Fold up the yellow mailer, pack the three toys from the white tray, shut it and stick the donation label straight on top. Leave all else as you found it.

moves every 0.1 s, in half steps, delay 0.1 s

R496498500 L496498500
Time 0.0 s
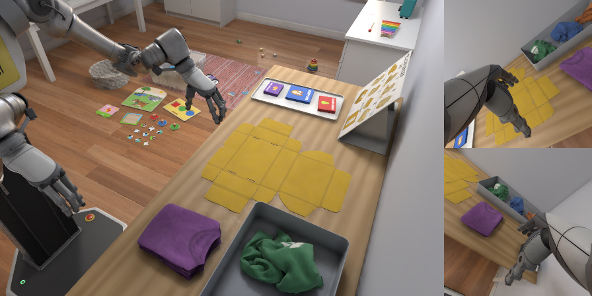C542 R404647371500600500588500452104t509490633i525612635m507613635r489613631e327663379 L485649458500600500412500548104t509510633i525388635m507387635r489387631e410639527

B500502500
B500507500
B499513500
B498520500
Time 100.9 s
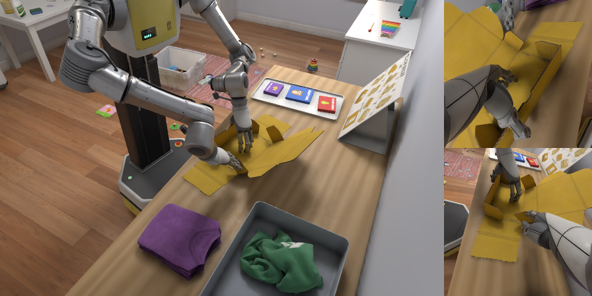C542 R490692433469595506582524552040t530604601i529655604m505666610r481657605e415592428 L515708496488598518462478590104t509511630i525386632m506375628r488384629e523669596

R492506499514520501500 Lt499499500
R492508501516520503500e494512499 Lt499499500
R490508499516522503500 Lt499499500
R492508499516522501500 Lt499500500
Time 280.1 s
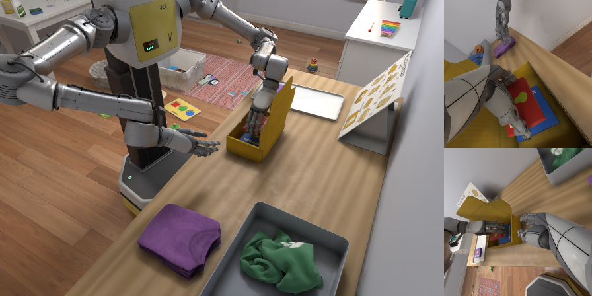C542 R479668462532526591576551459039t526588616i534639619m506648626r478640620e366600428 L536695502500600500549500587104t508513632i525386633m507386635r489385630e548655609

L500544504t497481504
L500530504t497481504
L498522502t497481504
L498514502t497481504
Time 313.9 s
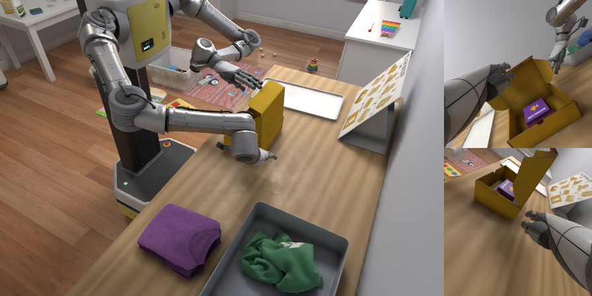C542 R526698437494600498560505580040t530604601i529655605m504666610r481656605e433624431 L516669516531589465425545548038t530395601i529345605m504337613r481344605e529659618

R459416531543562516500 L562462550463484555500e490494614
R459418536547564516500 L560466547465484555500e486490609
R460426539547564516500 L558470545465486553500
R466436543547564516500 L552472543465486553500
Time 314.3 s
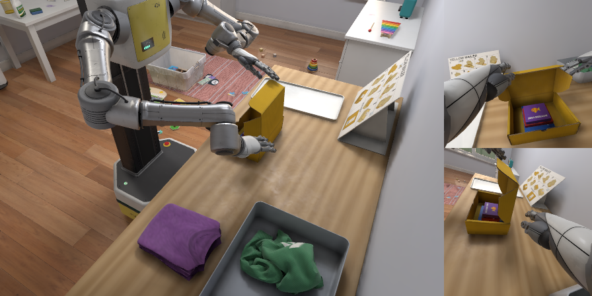C542 R516680444490594534590495542040t530604601i529655605m504666610r481656605e413614422 L529660526496582442406517529040t530395601i529345605m504334610r481344605e526657646

R474446548549562516500e435464486 L545480538465484551500
R481460553549560514500 L531490531468484549500
R485470555549558514500 L522498522468486549500
R487476557547558514500 L515504515470486548500
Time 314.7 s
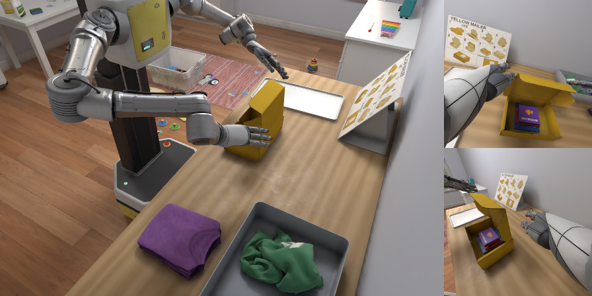C542 R512670453500579562600498503040t530604601i529655605m504666610r481656605e402608420 L536656532478563425403489520040t530395601i529345605m504334610r481344605e521658657

R489480551541552512500 L507506513474488542500e464526525
R491484537530536507500 L503504510481492528500e475518516
R498492528520522504500 L501502506488494519500e485512509
R498496524514516503500 L500502502491496513500
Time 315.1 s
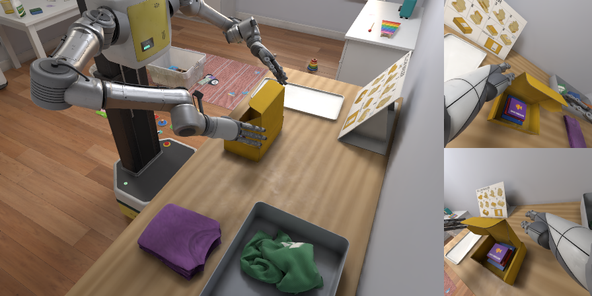C542 R511665464519559578594510469040t530604601i529655605m504666610r481656605e397597420 L538656534469540414408465517040t530395601i529345605m504334610r481344605e513663663

R496492522514514503500e555406519 L502502502493496511500
R492488519514514505500e554412523 L499502506493496511500
R490492519512516505500e546434522 L499502506491496513500
R492494519512516505500e540452520 L500500504491498511500
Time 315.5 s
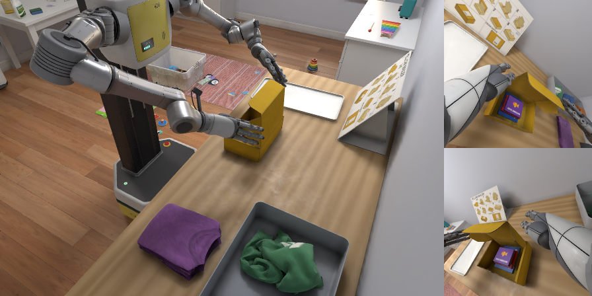C542 R511663468527551582590517460040t530604601i529655605m504666610r481656605e406580424 L539657535468531411411457517040t530395601i529345605m504334610r481344605e511665664

R491490533523528508500e544450524 L500500502495498508500
R489482551537544511500e553444531 L498500502
R486478563543554516500e559448535
R486478567545556516500e561460534
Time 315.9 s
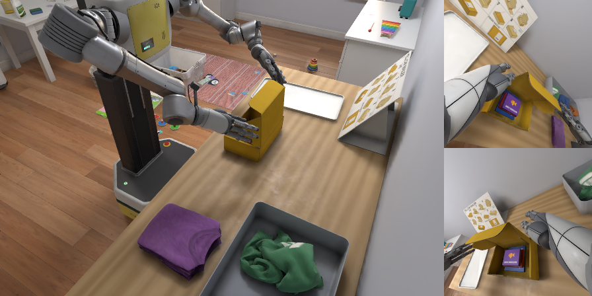C542 R510659475547536581575532442040t530604601i529655605m504666610r481656605e417565431 L539657535468526409414452517040t530395601i529345605m504334610r481344605e509667664

R488486549531538511500
R494496522514516505500
hold
hold
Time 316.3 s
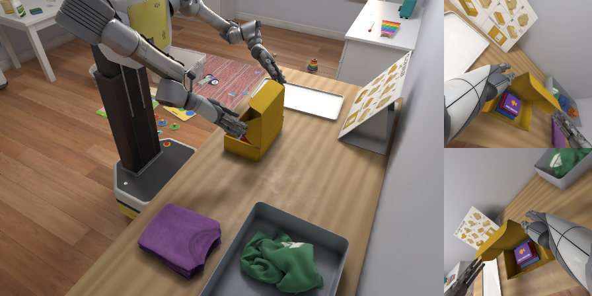C542 R509657483563526573558548434040t530604601i529655605m504666610r481656605e423562434 L539657535468526409414452517040t530395601i529345605m504334610r481344605e509667664

hold
hold
R498498504
R498498504 L498496502
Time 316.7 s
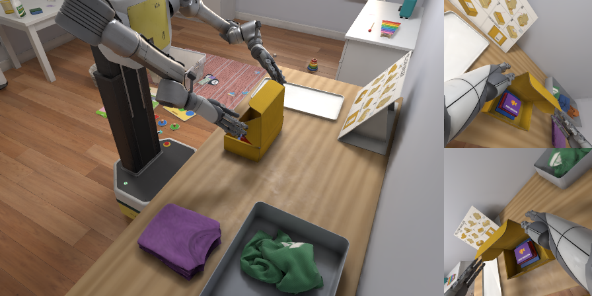C542 R509657483562526574558548434040t530604601i529655605m504666610r481656605e422563434 L539657535468526409414452517040t530395601i529345605m504334610r481344605e509667664

hold
hold
hold
hold
Re489510491
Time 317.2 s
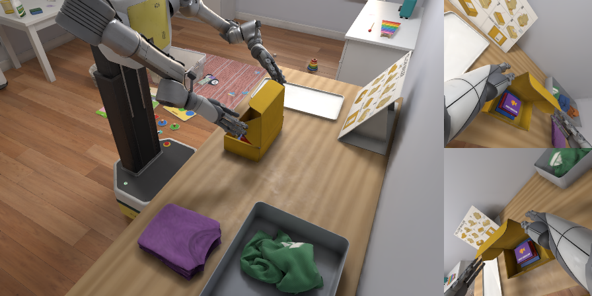C542 R509657483562526574558548434040t530604601i529655605m504666610r481656605e423562434 L539656535468526409414452517040t530395601i529345605m504334610r481344605e509666664

hold
R496498500
hold
hold
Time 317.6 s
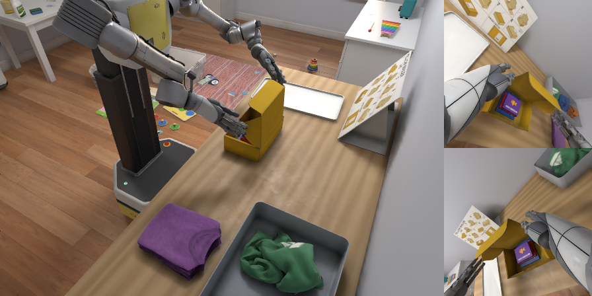C542 R508656483562526574558548434040t530604601i529655605m504666610r481656605e421564433 L539656535468526409414452517040t530395601i529345605m504334610r481344605e509666664

R493494485500490500500
R487492467500482502500
R482492456500478502500
R482492456500478500500
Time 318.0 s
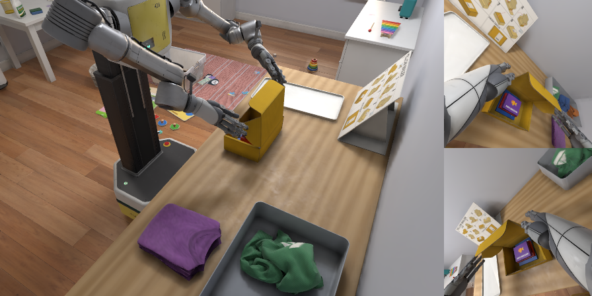C542 R507656479556526579563549439040t530604601i529655605m504666610r481656605e415564431 L539656535468526409414452517040t530395601i529345605m504334610r481344605e509666664

R482492456500478500500
R484490458500476502500
R484492458500478502500
R484492456498480502500e422598475
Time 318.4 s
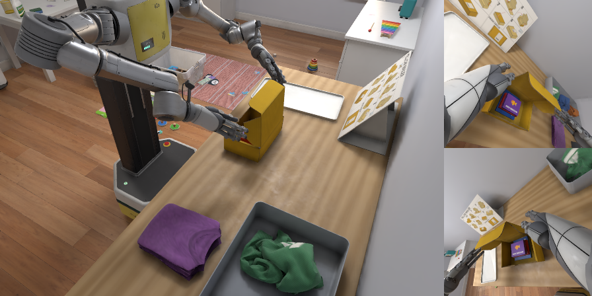C542 R503654470539526588573550453040t530604601i529655605m504666610r481656605e394578423 L539656535468526409414452517040t530395601i529345605m504334610r481344605e509666664

R482492454498480502500e439592483
R482490454500478500500e459570490
R484490458500478500500e482550494
R487488465500480500500
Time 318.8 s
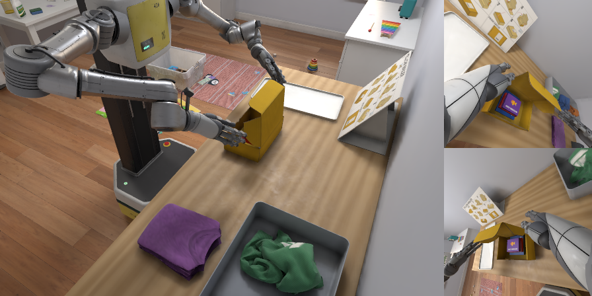C542 R499653460525527593578550464040t530604601i529655605m504666610r481656605e384592421 L538656535468526409414452517040t530395601i529345605m504334610r481344605e509666664

R492492479502486500500
R495496493
hold
hold
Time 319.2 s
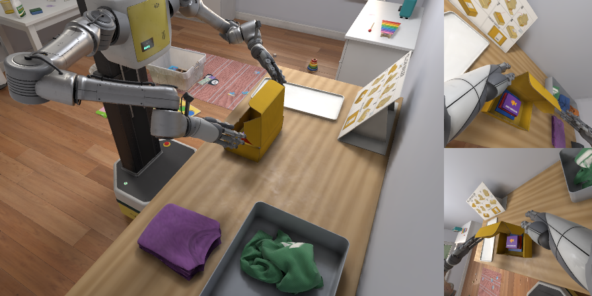C542 R497652457519527594580551469040t530604601i529655605m504666610r481656605e384595421 L538656535468526409414452517040t530395601i529345605m504334610r481344605e509666664

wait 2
R502498502
hold
R500498500
hold
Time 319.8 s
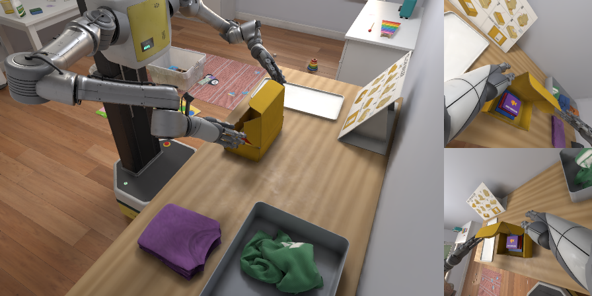C542 R498652458519527594580551469040t530604601i529655605m504666610r481656605e384595421 L538656535468526409414452517040t530395601i529345605m504334610r481344605e509666664

hold
hold
Re502514498
R500498504e494534497
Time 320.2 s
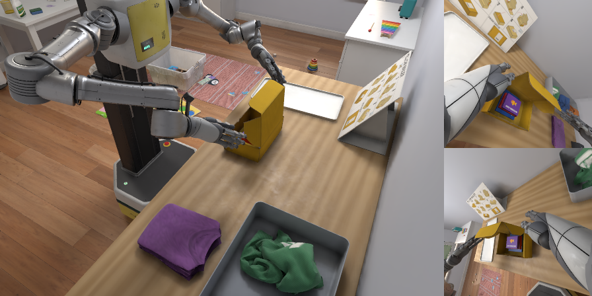C542 R498652457519527594580551469040t530604601i529655605m504666610r481656605e384596420 L539656535468526409414452517040t530395601i529345605m504334610r481344605e509666664

Re486546499
Re484558499
Re484562501
Re488566503
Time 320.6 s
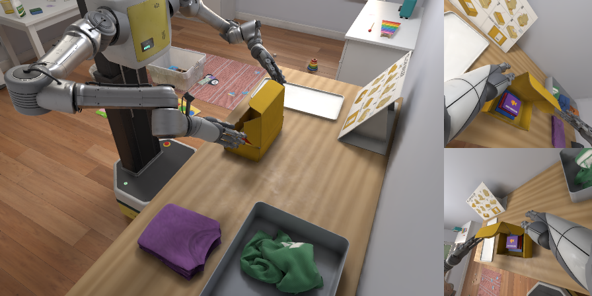C542 R498652457519527594580551469040t530604601i529655605m504666610r481656605e380606420 L538656535468526409414452517040t530395601i529345605m504334610r481344605e509666664

Re492576505
Re489584509
Re497588512
Re503592516
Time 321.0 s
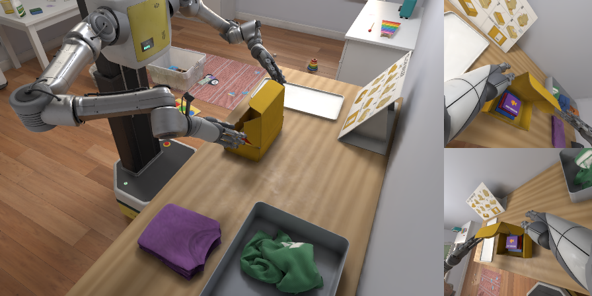C542 R498652457520527594580551469040t530604601i529655605m504666610r481656605e378622422 L538656535468526409414452517040t530395601i529345605m504334610r481344605e509666664

Re506602523
Re513608529
Re523610536
Re534610543
